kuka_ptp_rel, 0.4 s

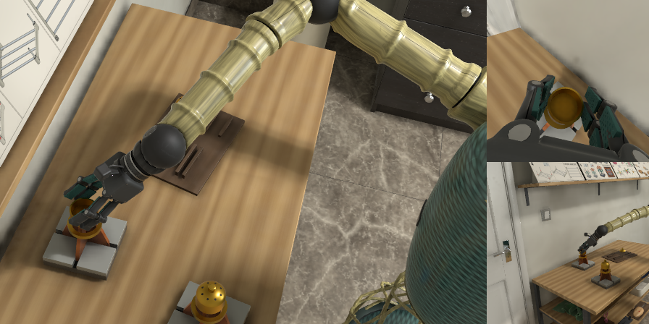R joints 106 6 72 88 66 42 59, 843 308 146, 56 46 -69, 64 -77 1, 57. Torso joints 479. Base. Camera 299 1097 1473, 17 -62 -77, -91 -40 11

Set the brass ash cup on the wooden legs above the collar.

PTP_REL {A1 -0.52, A2 -0.13, A3 -0.31, A4 -0.07, A5 -0.77, A6 -0.25, A7 0.49}
GRIP(44.0)
